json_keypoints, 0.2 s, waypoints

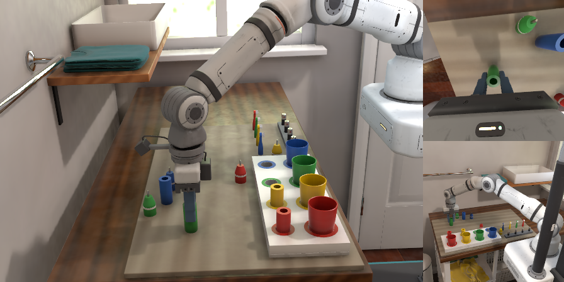R 658 396 57, 1 0 -100, -1 -100 0, 26. Base. Camera 606 1225 570, 0 -92 -40, -100 1 -4
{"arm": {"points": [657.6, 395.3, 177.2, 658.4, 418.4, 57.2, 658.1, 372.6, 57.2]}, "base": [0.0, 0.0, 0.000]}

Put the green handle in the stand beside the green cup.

{"arm": {"points": [650.8, 390.8, 184.3, 651.6, 401.1, 64.4, 651.4, 381.1, 64.3]}}
